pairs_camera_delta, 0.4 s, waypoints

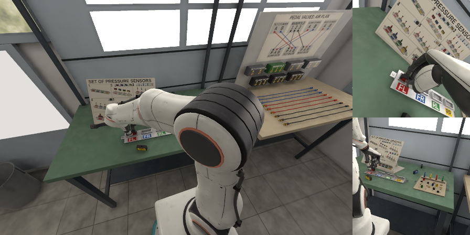R -274 82 753, 0 70 71, -22 -70 68, 13, tips 22 49 177, 34 83 178, 9 84 178, -15 61 79, -31 59 72. Base. Camera 1492, 0 -72 -70

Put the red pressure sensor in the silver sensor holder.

position x=+0 y=+4 z=+4 rotation rx=+0.1 ry=-0.7 rz=+0.6 grip=-12 thumb thumb_x=+2 thumb_y=+12 thumb_z=-3 index index_x=-1 index_y=-6 index_z=-2 middle middle_x=-1 middle_y=-6 middle_z=-3 ring ring_x=+0 ring_y=+0 ring_z=+0 little little_x=+1 little_y=+0 little_z=+0 | base forward=+0 left=+0 turn_left=+0.0
